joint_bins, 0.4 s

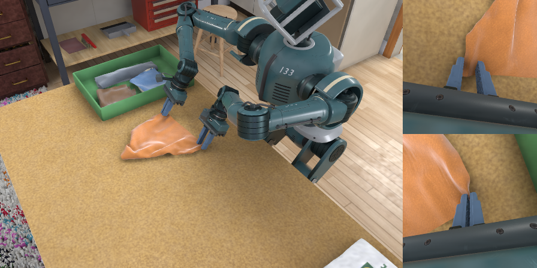R joints 95 74 -112 137 -132 69 78, 404 -279 25, 49 -5 -87, -10 -100 1, 3. L joints 99 -2 -111 115 -118 82 125, 361 -56 17, 50 1 -87, 4 -100 1, 22. Torso joints 279. Base. Camera 871 787 999, -37 -62 -69, -86 51 1

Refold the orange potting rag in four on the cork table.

128 127 128 128 128 128 127 12 128 126 128 126 128 128 127 37 128 128 128 128
